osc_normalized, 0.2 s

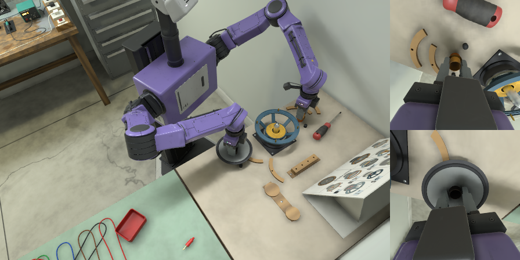R 399 -73 49, 1 0 -100, 21 -98 0, 35. L 523 249 44, 0 0 -100, 0 -100 0, 28. Base. Camera 743 -567 1000, -45 39 -80, 75 65 -10

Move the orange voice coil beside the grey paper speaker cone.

[0.003, -0.009, 0.107, 0.069, 0.014, 0.000, 0.25, -0.004, -0.017, 0.172, 0.000, 0.000, 0.000, 0.48, 0.000, 0.000, 0.000]
